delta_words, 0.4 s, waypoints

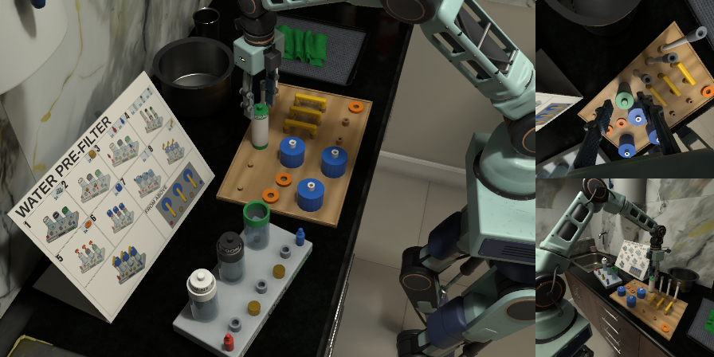R -16 940 1047, 0 100 1, 71 -1 71, 54. Base. Camera 1082, 0 75 66, 100 0 0

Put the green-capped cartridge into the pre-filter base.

R left 1 down 9 near 1 tipaway 0
